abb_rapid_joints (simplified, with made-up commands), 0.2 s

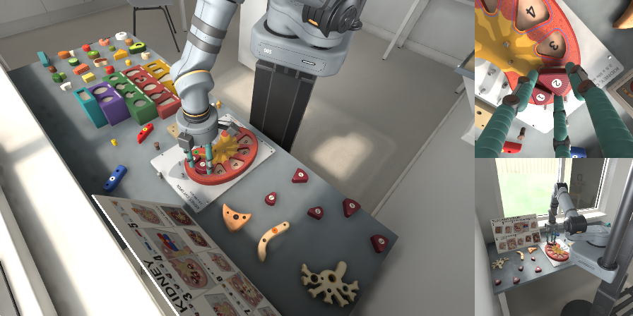R joints -49 80 54 100 -7 30 -11, 496 -74 54, 0 1 -100, 46 89 0, 52. Torso joints 821. Base. Camera 850 178 653, -56 -22 -80, -43 90 4
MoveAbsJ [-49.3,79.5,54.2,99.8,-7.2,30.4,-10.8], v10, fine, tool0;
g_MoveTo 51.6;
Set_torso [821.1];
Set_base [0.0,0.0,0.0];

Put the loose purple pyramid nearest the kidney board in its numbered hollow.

MoveAbsJ [-48.6,79.3,55.3,99.3,-5.6,30.1,-13.1], v30, fine, tool0;
g_MoveTo 45.7;
Set_base [-0.1,-0.1,0.0];
